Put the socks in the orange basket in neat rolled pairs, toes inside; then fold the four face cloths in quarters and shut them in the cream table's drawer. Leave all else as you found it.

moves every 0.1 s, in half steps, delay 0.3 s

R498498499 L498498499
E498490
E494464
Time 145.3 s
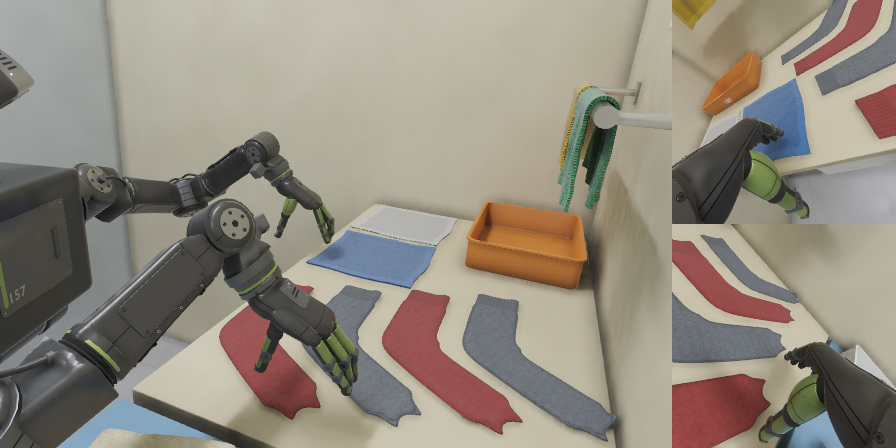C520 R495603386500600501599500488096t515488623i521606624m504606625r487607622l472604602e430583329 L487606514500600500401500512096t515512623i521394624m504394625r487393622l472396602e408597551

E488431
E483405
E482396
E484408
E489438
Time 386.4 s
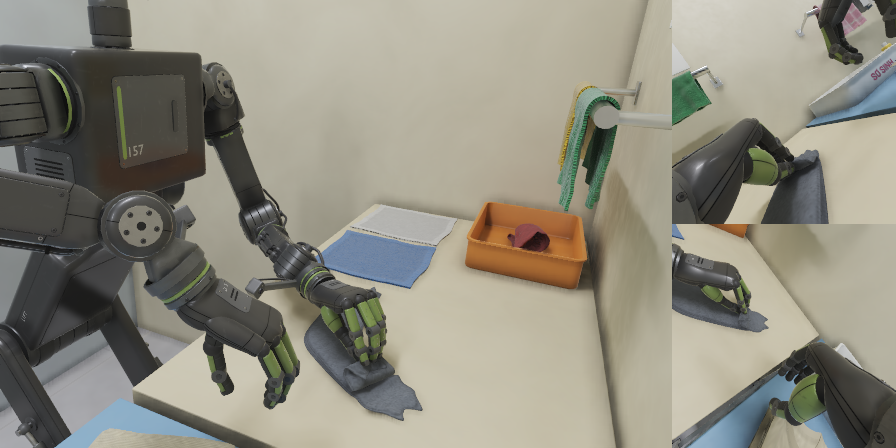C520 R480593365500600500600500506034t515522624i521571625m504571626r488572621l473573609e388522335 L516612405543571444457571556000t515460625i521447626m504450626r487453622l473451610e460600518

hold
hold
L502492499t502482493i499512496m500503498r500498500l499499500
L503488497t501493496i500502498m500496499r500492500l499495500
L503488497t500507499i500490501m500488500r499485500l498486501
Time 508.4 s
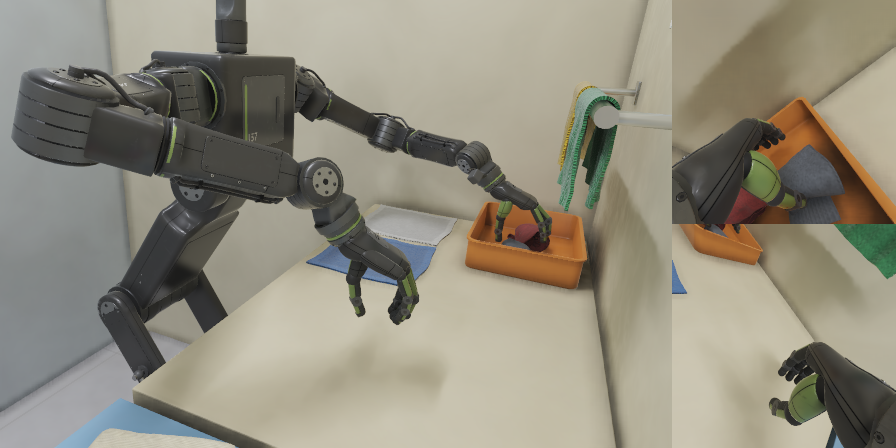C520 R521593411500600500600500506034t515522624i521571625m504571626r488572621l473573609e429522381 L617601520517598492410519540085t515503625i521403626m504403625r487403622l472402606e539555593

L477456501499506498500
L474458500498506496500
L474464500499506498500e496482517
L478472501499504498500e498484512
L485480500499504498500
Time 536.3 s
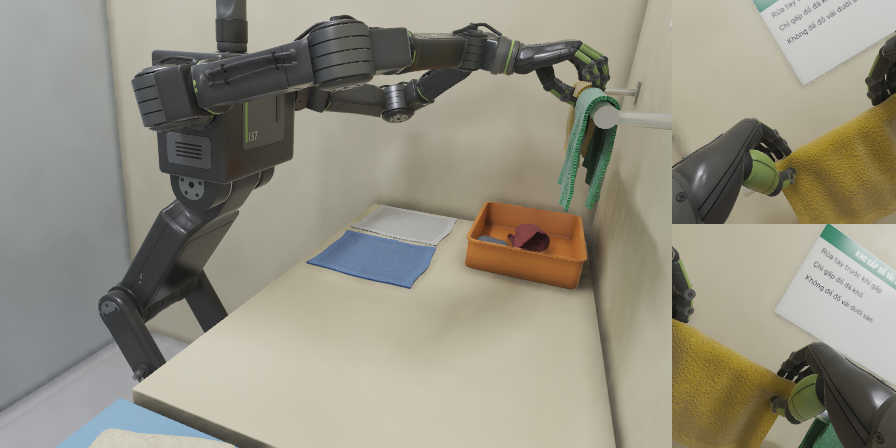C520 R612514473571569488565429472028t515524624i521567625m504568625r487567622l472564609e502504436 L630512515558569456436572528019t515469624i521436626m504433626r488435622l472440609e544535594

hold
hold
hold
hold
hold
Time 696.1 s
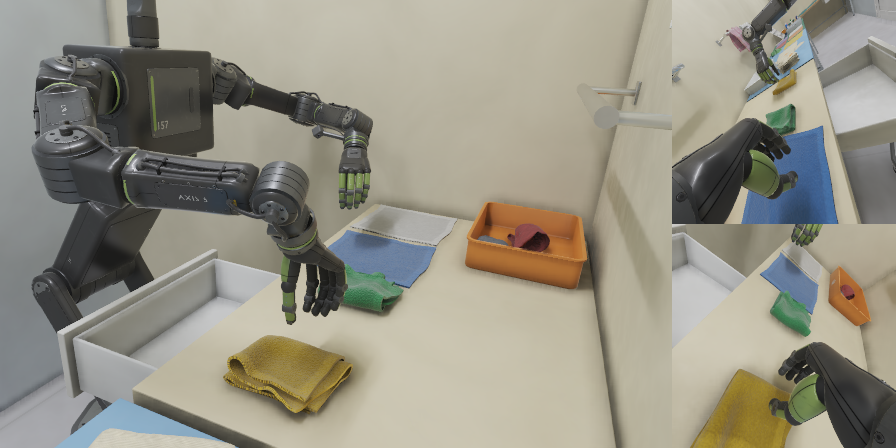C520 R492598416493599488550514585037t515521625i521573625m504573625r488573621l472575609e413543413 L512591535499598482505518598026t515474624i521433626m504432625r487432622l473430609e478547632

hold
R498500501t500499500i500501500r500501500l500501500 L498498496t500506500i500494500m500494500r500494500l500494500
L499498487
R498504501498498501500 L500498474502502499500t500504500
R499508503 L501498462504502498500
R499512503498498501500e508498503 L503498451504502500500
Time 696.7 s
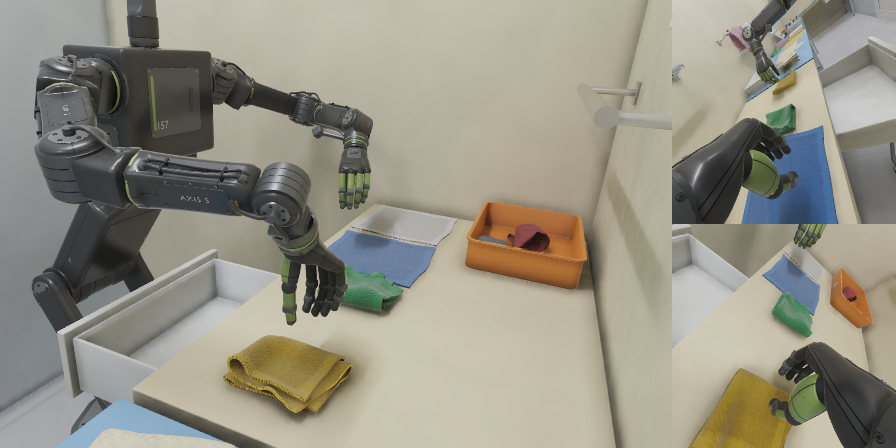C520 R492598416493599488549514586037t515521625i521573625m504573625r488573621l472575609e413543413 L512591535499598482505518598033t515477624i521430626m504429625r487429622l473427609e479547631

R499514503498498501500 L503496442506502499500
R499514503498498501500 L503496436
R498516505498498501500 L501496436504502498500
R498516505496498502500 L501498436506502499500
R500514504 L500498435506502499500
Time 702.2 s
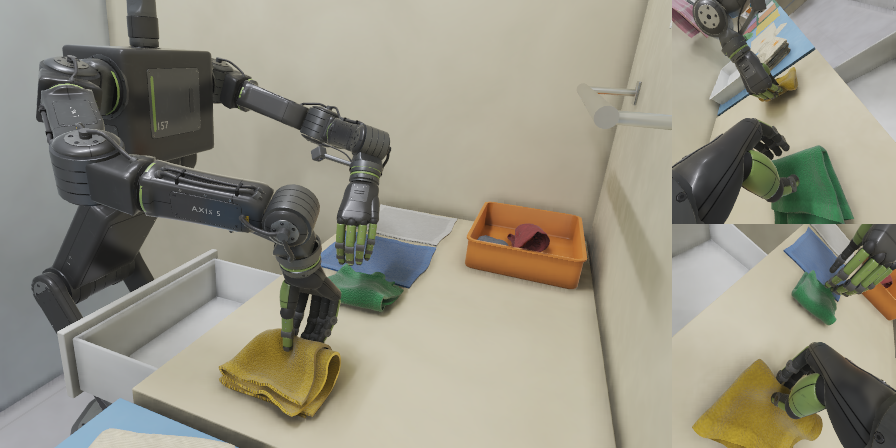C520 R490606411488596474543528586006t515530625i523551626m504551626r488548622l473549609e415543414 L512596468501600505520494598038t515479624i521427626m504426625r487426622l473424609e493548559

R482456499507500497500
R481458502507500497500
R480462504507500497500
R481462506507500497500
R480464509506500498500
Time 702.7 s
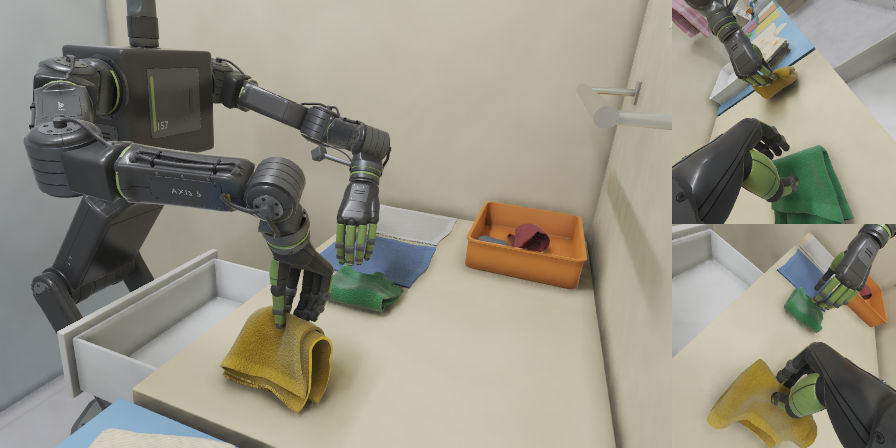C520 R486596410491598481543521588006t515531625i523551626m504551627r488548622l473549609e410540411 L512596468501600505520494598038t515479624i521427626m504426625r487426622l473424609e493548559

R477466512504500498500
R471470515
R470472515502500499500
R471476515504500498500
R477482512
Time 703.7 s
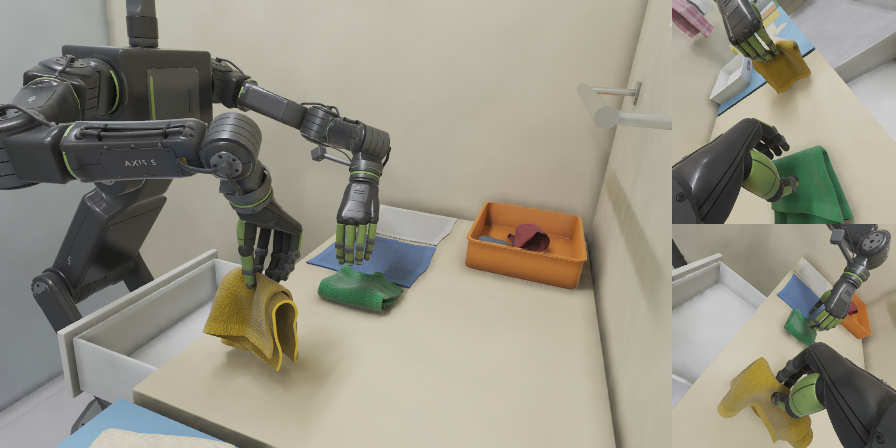C520 R476583414494599487544514589006t515531625i523551626m504551627r488548622l473549609e397537405 L512596468501600505520494598038t515479624i521427626m504426625r487426622l473424609e493548559

hold
hold
R498496505
R499496507
R500496504
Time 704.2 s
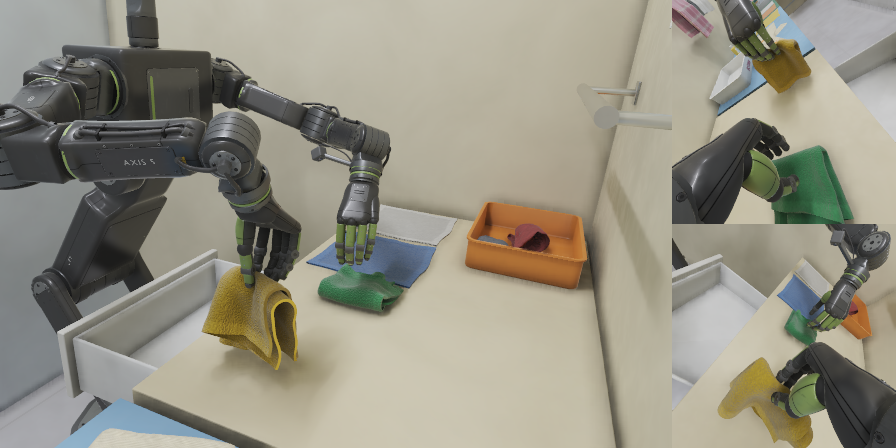C520 R475583414493599487544514589006t515531625i523551626m504551627r488548622l473549609e397537405 L512596468501600505520494598038t515479624i521427626m504426625r487426622l473424609e493548559

hold
hold
hold
hold
hold
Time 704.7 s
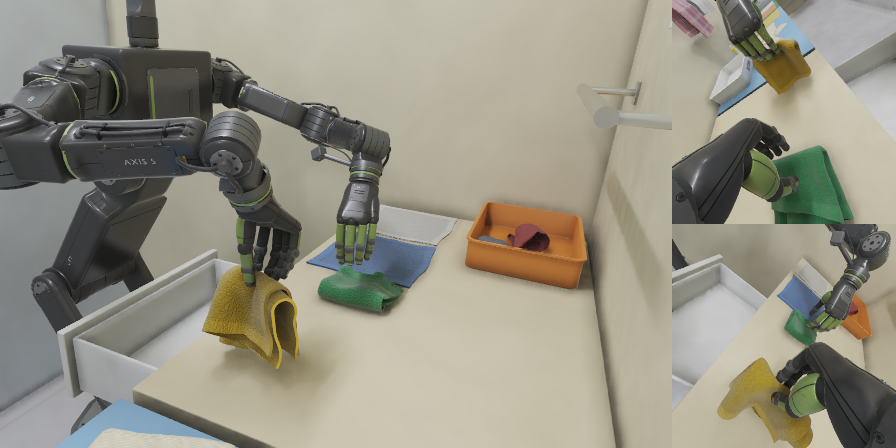C520 R475583415493599487544514589006t515531625i523551626m504551627r488548622l473549609e397537405 L512596468501600505520494598038t515479624i521427626m504426625r487426622l473424609e493548559

hold
hold
hold
hold
hold
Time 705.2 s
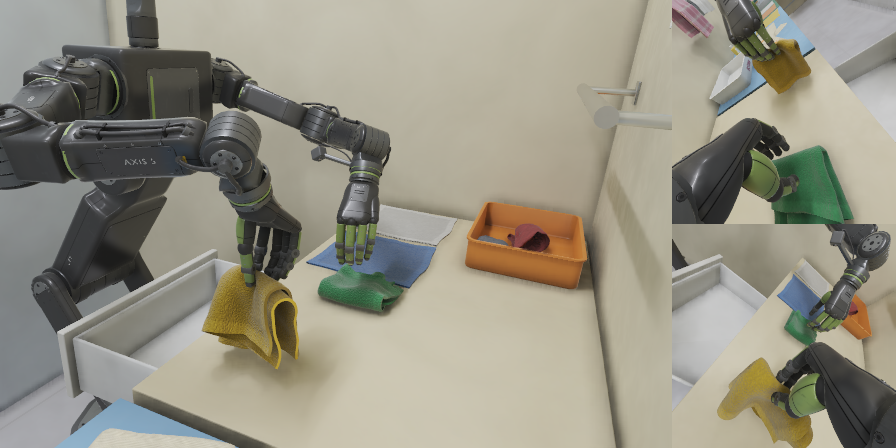C520 R475583415493599487544514589006t515531625i523551626m504551627r488548622l473549609e397537405 L512596468501600505520494598038t515479624i521427626m504426625r487426622l473424609e493548559

hold
hold
hold
hold
hold
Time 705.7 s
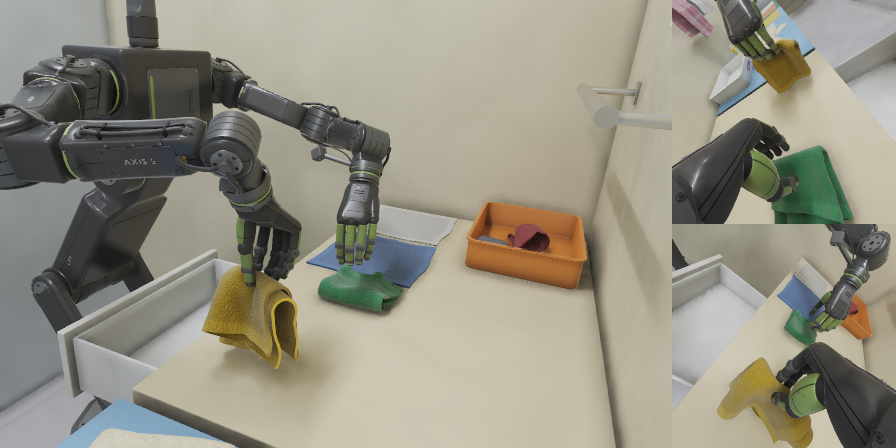C520 R475583415493599487544514589006t515531625i523551626m504551627r488548622l473549609e397537405 L512596468501600505520494598038t515479624i521427626m504426625r487426622l473424609e493548559

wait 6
R496496506
R492496508
R488494512502500499500
R483494516
R477492523
R471492528e475490493
R466490532502500499500
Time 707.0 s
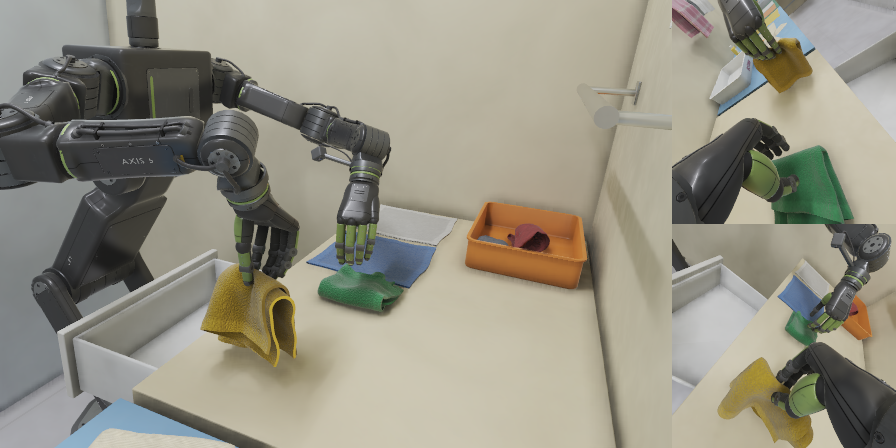C520 R474583416494599488544514589006t515531625i523551626m504551627r488548622l473549609e395537405 L512596468501600505520494598038t515479624i521427626m504426625r487426622l473424609e493548559

R461490536
R458494538502498499500
R456494539502498499500
R456494539
R454496540504500498500
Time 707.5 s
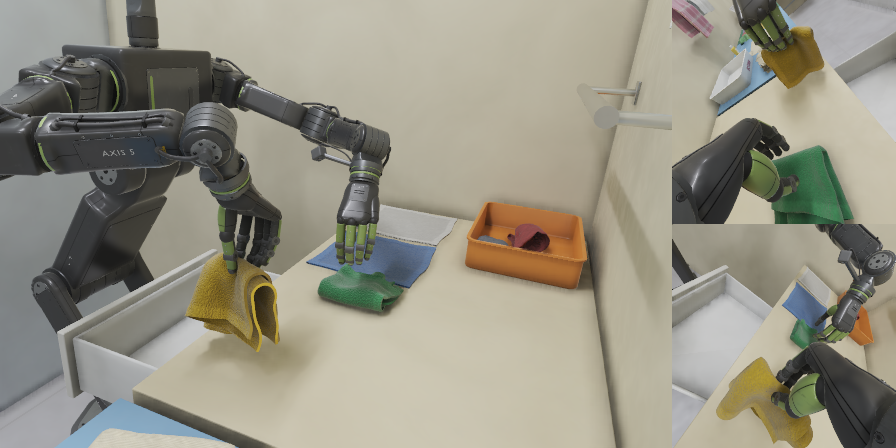C520 R465581424494599489544513589006t515531625i523551626m504551627r488548622l473549609e385535403 L512596468501600505520494598038t515479624i521427626m504426625r487426622l473424609e493548559

R453498538
R455498537
R453498538502498499500
R450500539
R446504541502500499500
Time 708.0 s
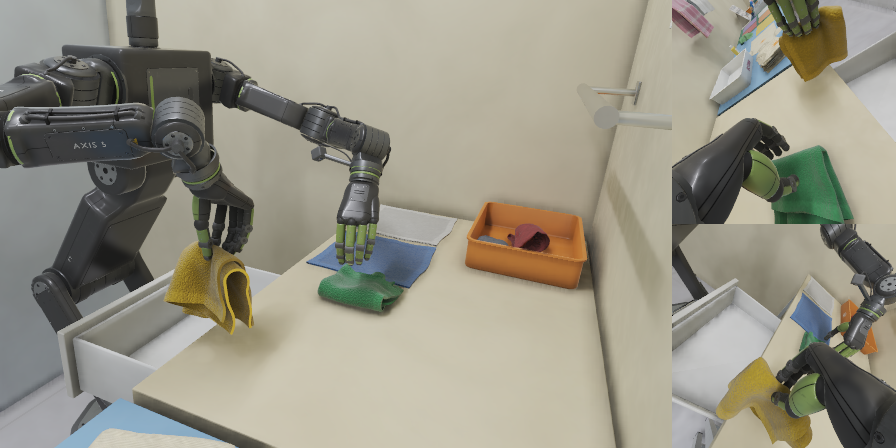C520 R453581433495599490543511590006t515531625i523552626m504551627r488548622l473549609e373534403 L512596468501600505520494598038t515479624i521427626m504426625r487426622l473424609e493548559

R445506539502500499500
R447508538504498498500
R449510538
R453512533
R461514526503500501500
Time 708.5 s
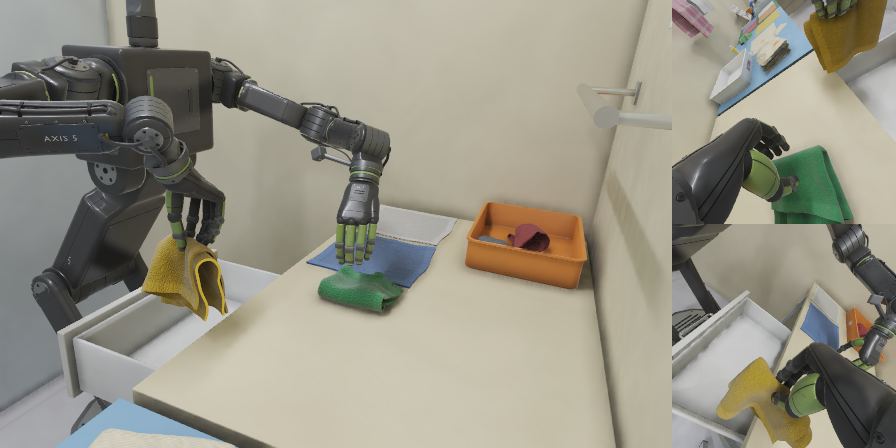C520 R441582442496600491542509590006t515531625i523552626m504551627r488548622l473549609e363531403 L512596468501600505520494598038t515479624i521427626m504426625r487426622l473424609e493548559

R469518518
R475526513502498499500
R478538510
R480550509500498500500
R483560505
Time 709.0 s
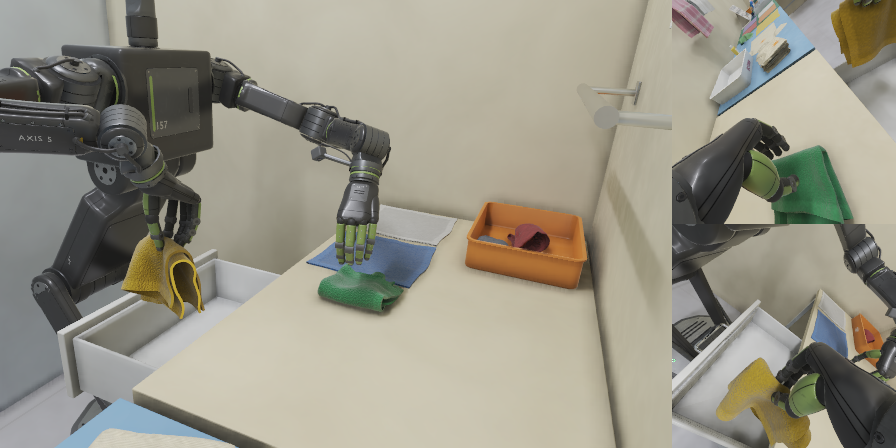C520 R429586450497600493542507591006t515531625i523552626m504551627r488548622l473549609e353528406 L512596468501600505520494598038t515479624i521427626m504426625r487426622l473424609e493548559

R486562502500498500500
R490558498
R493554494498498501500
R492550491
R492546486496500500500
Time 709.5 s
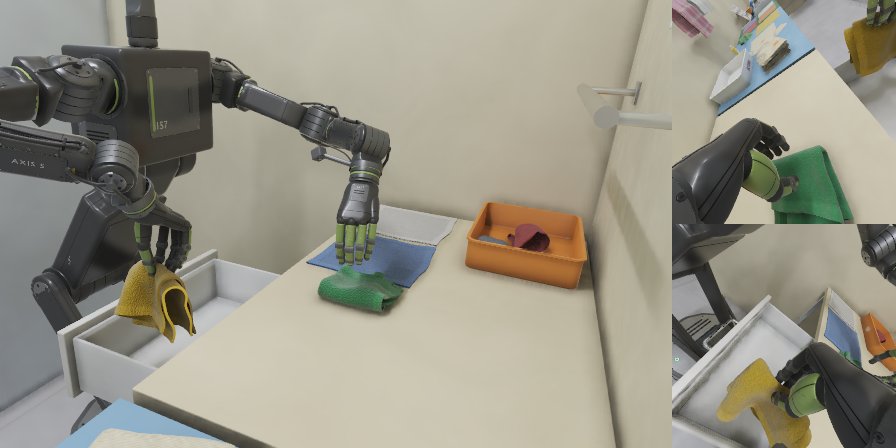C520 R425600451497600494540507591006t515531625i523552626m504551627r488548622l473549609e352529406 L512596468501600505520494598038t515479624i521427626m504426625r487426622l473424609e493548559

R490538482
R490532482
R491524484498500501500
R493518488
R495510493498500501500
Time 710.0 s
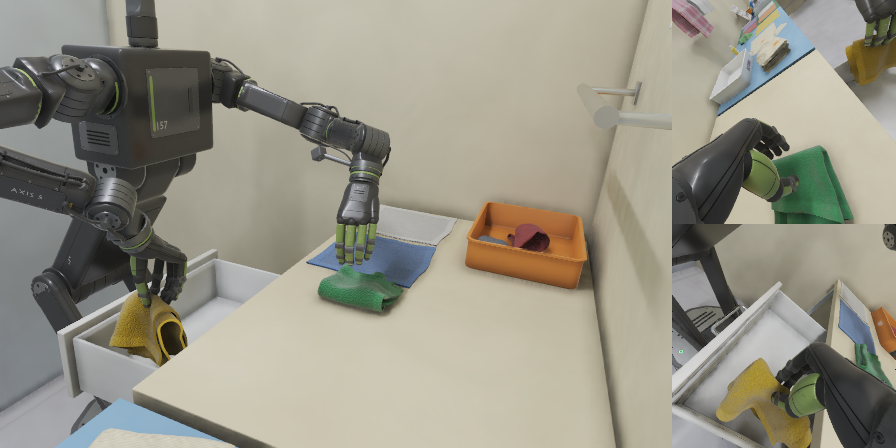C520 R422615447496600492539509591006t516531625i523552626m504551627r488548622l473549609e353532406 L512596468501600505520494598038t515479624i521427626m504426625r487426622l473424609e493548559

R497506497
hold
hold
hold
hold
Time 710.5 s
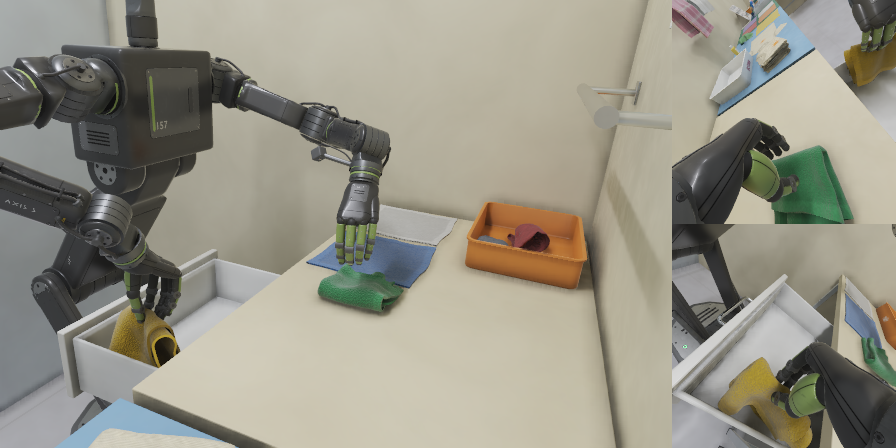C520 R421619444496599491539510591006t516531625i523552626m504551627r488548622l473549609e353532406 L512596468501600505520494598038t515479624i521427626m504426625r487426622l473424609e493548559

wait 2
R500500504
R501502506498500501500
R502506510496500502500
R504510514496500502500
R506514519494500502500
R510516522494500501500
R509518526494500501500
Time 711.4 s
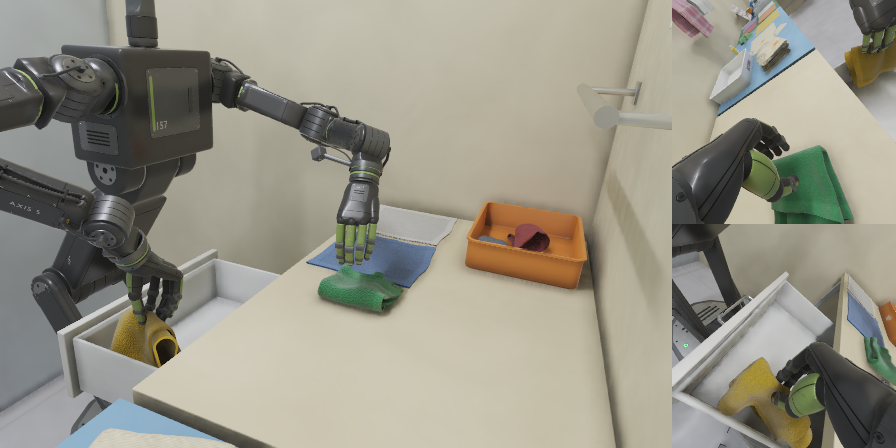C520 R422620445495599489539512591006t516531625i523552626m504551627r488548622l473549609e354533406 L512596468501600505520494598038t515479624i521427626m504426625r487426622l473424609e493548559

R510518528493500503500e531520495
R511516530493500503500
R514514531493500503500
R512514532493500503500
R512516532493500503500
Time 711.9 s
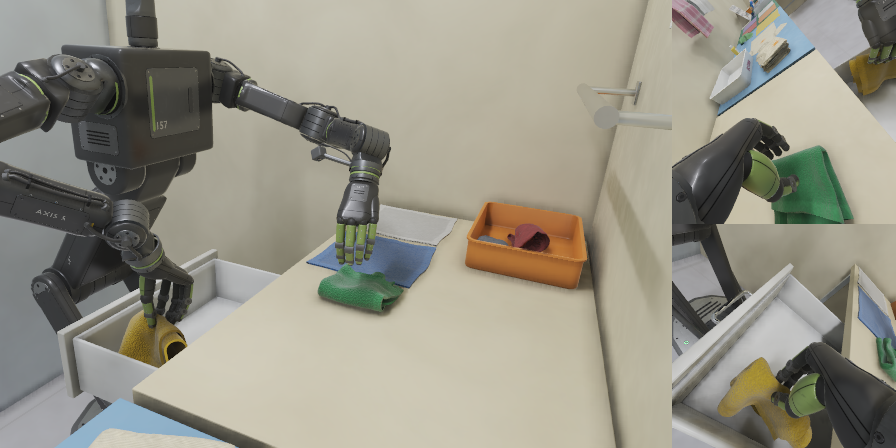C520 R424625451493598484539518590006t516531625i523551626m504551627r488548622l473549609e360539405 L512596468501600505520494598038t515479624i521427626m504426625r487426622l473424609e493548559

R511518530493500503500
R510520528493500503500
R510522528492500501500
R510522528492500501500
R511522526494500502500
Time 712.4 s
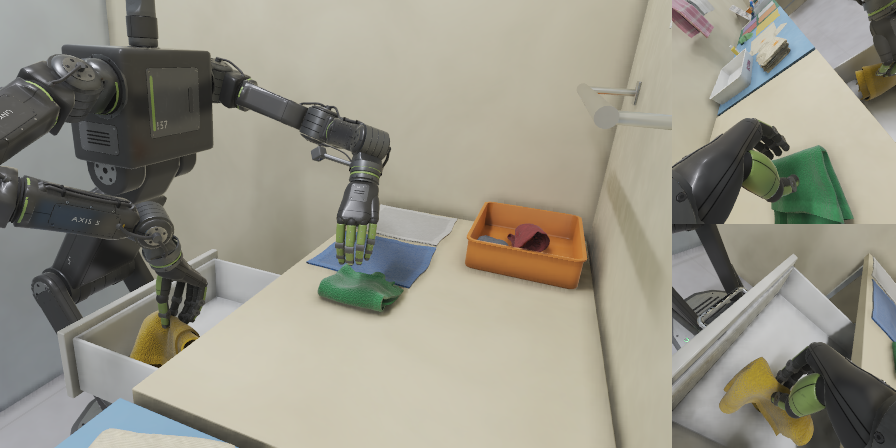C520 R427630458490597478538524589006t515530625i523551626m504551627r488548622l473549609e369546405 L512596468501600505520494598038t515479624i521427626m504426625r487426622l473424609e493548559

R510524524493500503500
R508526523493500503500
R506526524493500503500
R507528521493500503500
R509528520490500502500
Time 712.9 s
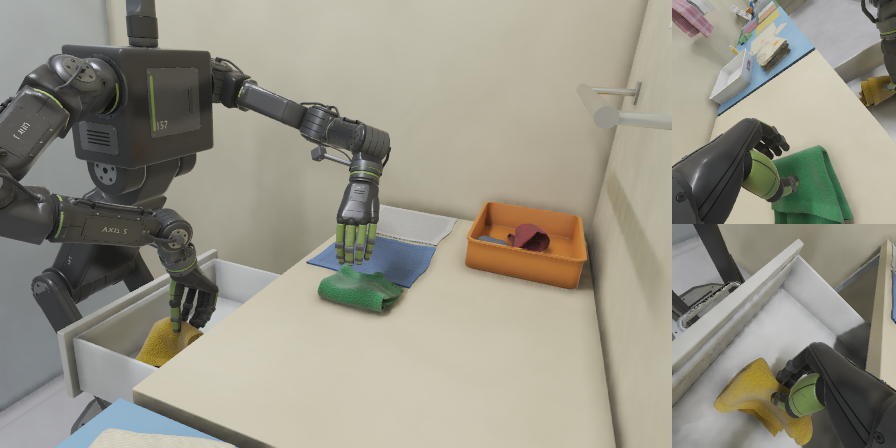C520 R431638465487595471538532587006t515530625i523551626m504551626r488548622l473549609e380557408 L512596468501600505520494598038t515479624i521427626m504426625r487426622l473424609e493548559

R508528518490500502500
R506528519493500503500
R505528515494500502500
R504526514496500502500
R502522510496498502500
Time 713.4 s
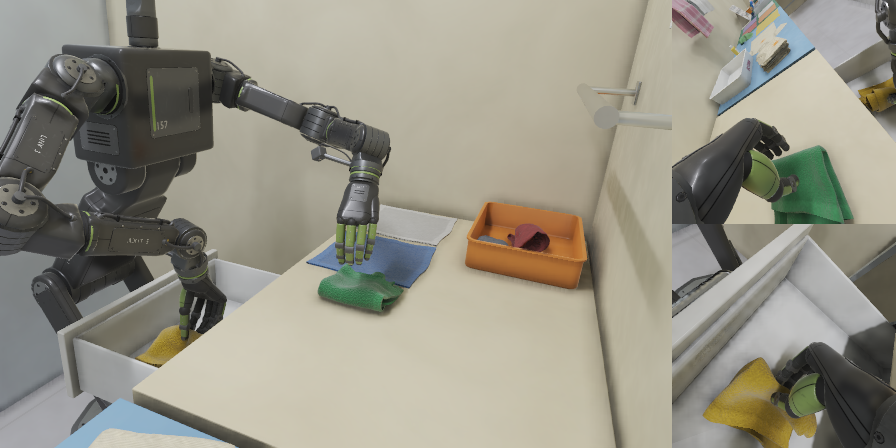C520 R433646470484592464537539584006t515530625i523551626m504551626r488548622l473549609e387565413 L512596468501600505520494598038t515479624i521427626m504426625r487426622l473424609e493548559

R501516508
R501510506498500501500
R500506504
hold
hold
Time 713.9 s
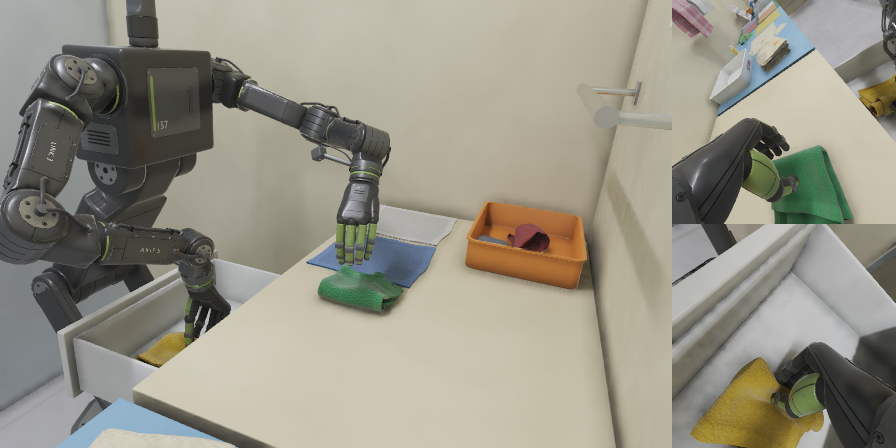C520 R433651472483591462536541584006t515530625i523551626m504551626r488548622l473549609e390568416 L512596468501600505520494598038t515479624i521427626m504426625r487426622l473424609e493548559

hold
R501500506t501521493i497491496m500495497r500501500l499502500
R503498512t500510497i498502500m500505499r499508500l498509501
R505498511t500498499i499516501m500515500r499519500l499516501e514500503
R503498507t500493499i499517500m500518500r500523501l500518500
R501496508t500491499i499516498m501515499r501514500l501511499
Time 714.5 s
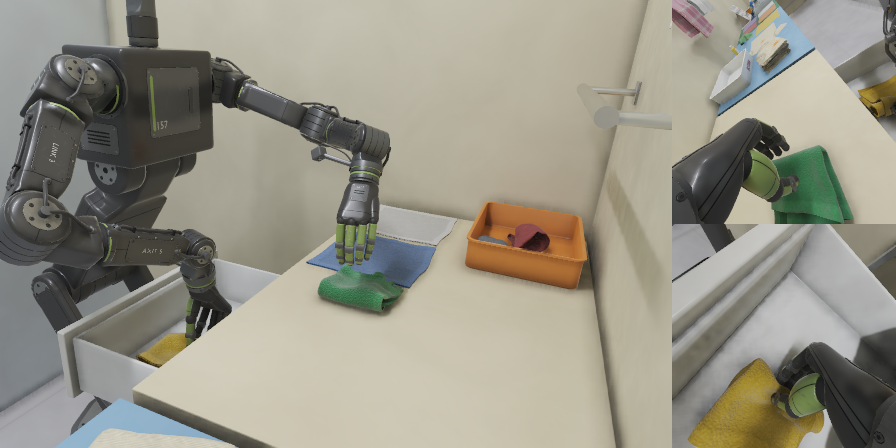C520 R434652473483591462536542583006t515530625i522551626m504551626r488548622l472550609e390569417 L512596468501600505520494598038t515479624i521427626m504426625r487426622l473424609e493548559

R501496508i500507499m500507499l501507499
R501496508t500498501i500502500m500501500l501505499
R501498508m500499500
R501498508t500501500i500499500
R502498506
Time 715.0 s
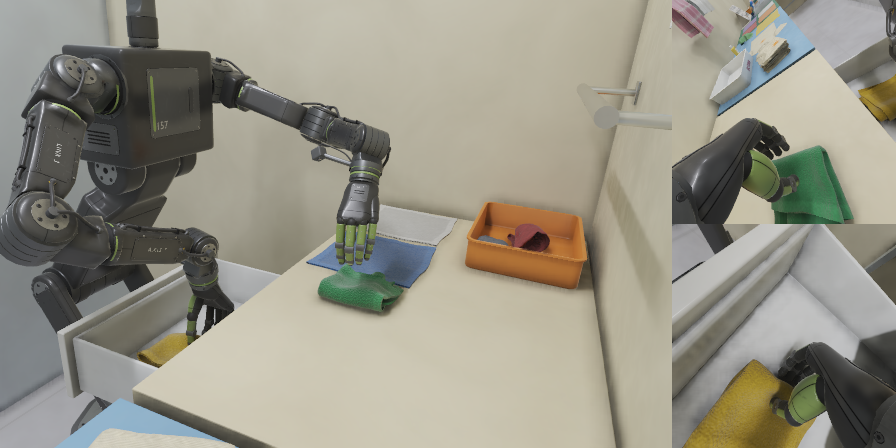C520 R435652475483591462536542583034t515522624i521571625m504571625r488571622l472571609e393570417 L512596468501600505520494598038t515479624i521427626m504426625r487426622l473424609e493548559

hold
R500496504
R500490504
R501482506
R501468508
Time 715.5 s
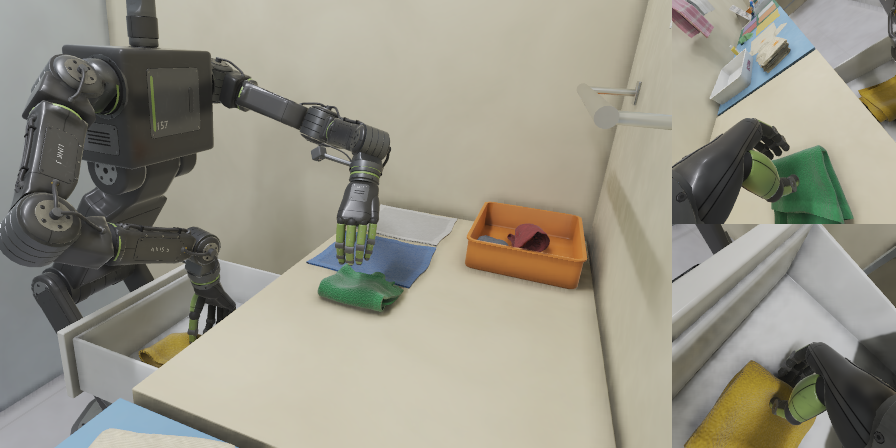C520 R435651476483591462536542583032t515523624i521570625m504570625r488571622l473573609e393570418 L512596468501600505520494598038t515479624i521427626m504426625r487426622l473424609e493548559

R501452508501500497500
R501440502507500495500
R497436497511500495500
R495436493511500495500
R494438492511502495500
